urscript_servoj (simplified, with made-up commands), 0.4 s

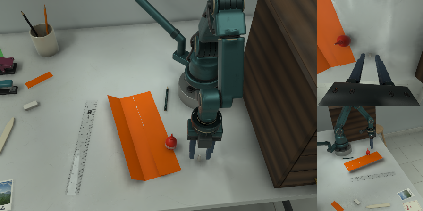R joints -43 23 121 0 36 6, 206 135 29, -1 0 -100, -60 80 0, 32. Camera 618 336 799, -48 -40 -78, -63 78 -1
servoj([-0.7444, 0.4089, 2.1051, 0.0017, 0.6346, 0.0985])
rq_move(153)

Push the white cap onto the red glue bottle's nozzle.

servoj([-0.7463, 0.4515, 2.1187, 0.0019, 0.5768, 0.1002])
